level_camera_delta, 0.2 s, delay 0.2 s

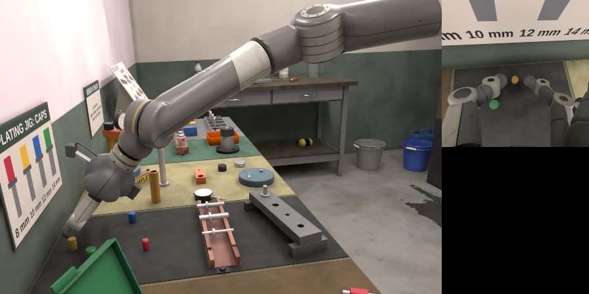R -321 356 651, -66 75 3, -1 -5 100, 29, tips 0 -27 176, 30 124 157, 0 25 178, -30 123 158. Camera 425, -1 30 95, 100 4 0

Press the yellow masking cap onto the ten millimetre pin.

R488513503501503500501t500500500i500500501m500500500r500502498
